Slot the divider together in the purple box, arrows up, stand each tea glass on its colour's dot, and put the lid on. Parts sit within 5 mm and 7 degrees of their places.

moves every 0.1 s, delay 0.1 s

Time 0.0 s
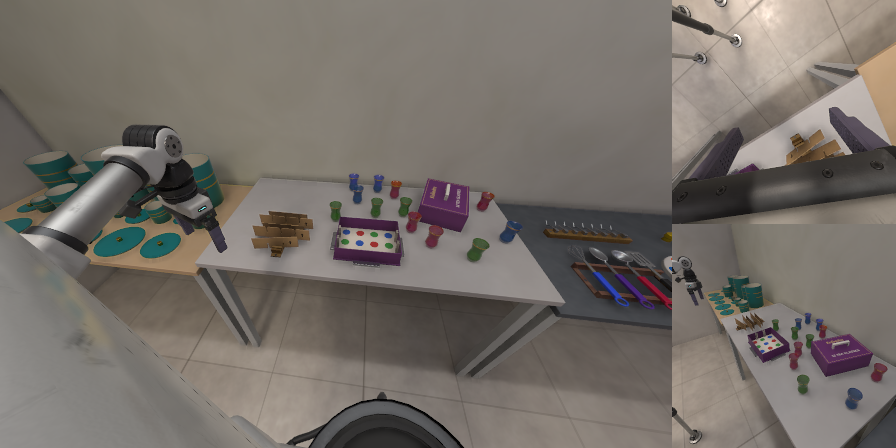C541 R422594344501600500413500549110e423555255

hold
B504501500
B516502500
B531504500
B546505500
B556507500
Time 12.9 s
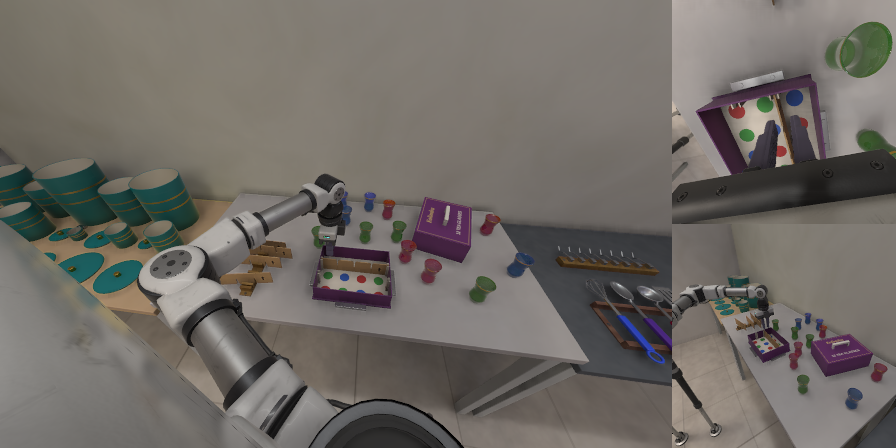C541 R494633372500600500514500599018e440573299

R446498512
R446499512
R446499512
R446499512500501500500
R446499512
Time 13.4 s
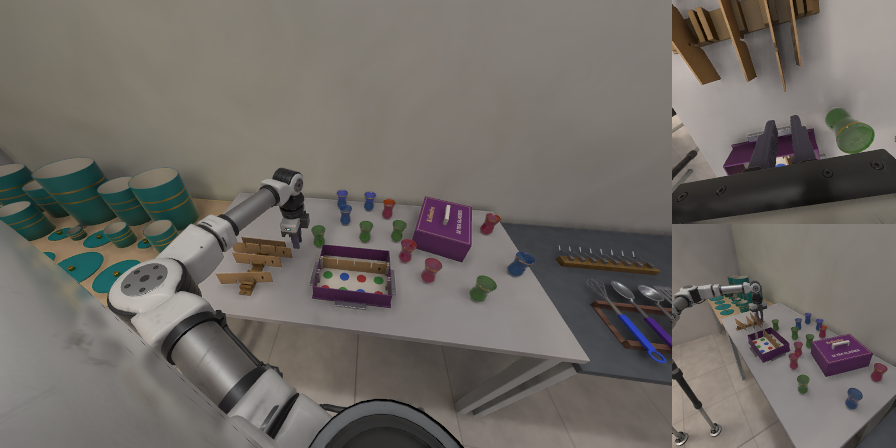C541 R466632378500600500514500599018e435572293

R447499512
R450499512
R455498510
R466499508
R477499505
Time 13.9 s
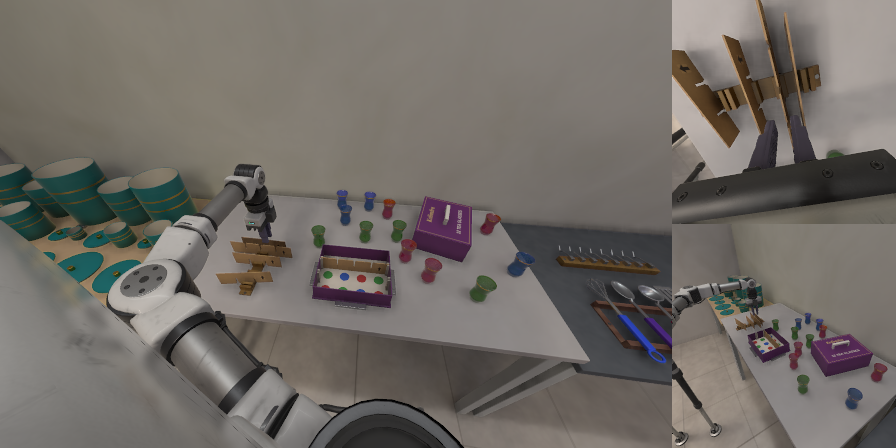C541 R441631383501600500515500599018e435573293

R488500503
hold
hold
hold
R500507500
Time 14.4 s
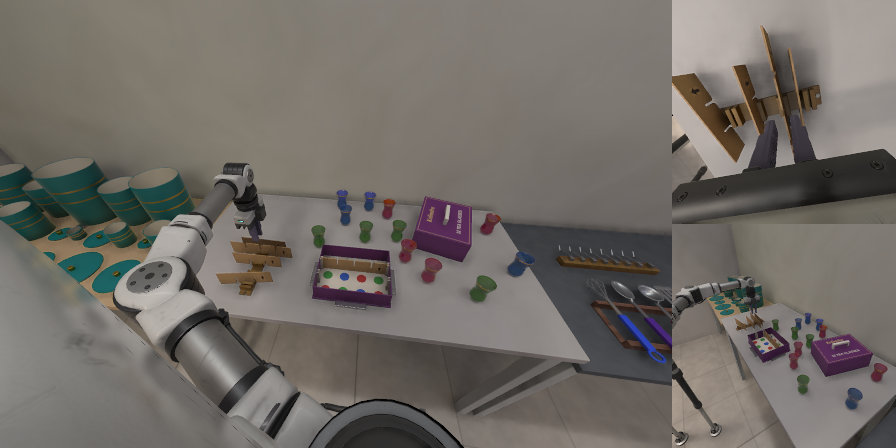C541 R434631384501600500515500599018e436573294

R500515499
R500521499
R500521500
R500520500
R500517500
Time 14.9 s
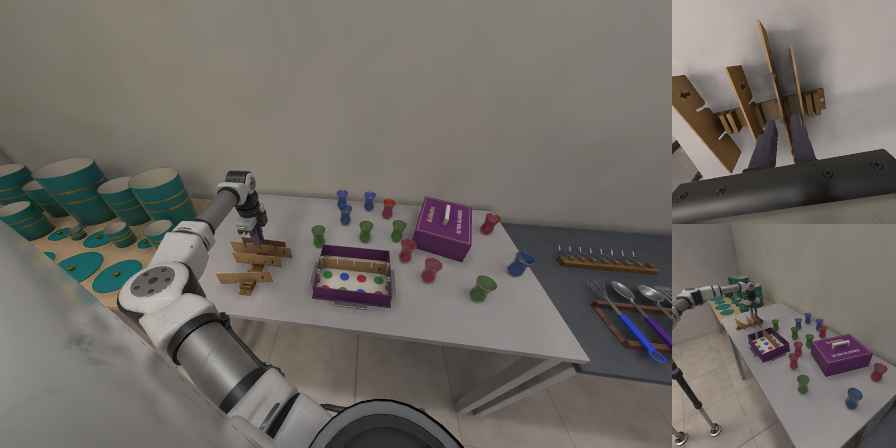C541 R434638384500600500514500599018e436576294

R500514500
R500512500
R500508500
R500503500
hold
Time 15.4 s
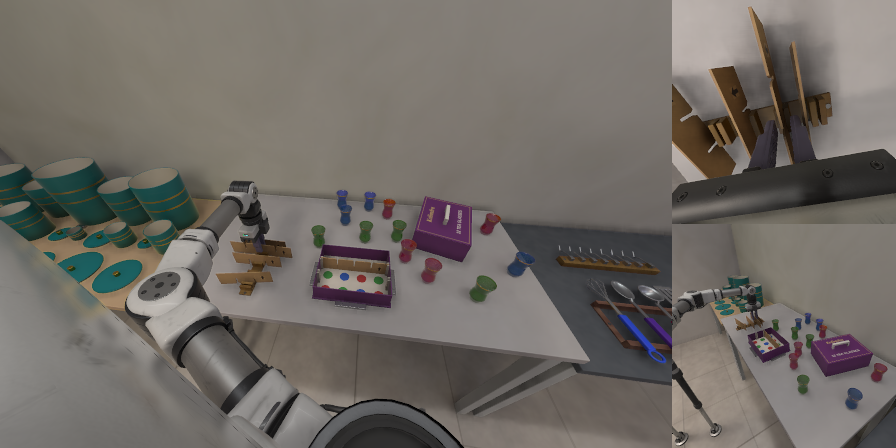C541 R434645384500600500514500599018e436580294

R500500500500500500482
hold
hold
hold
hold
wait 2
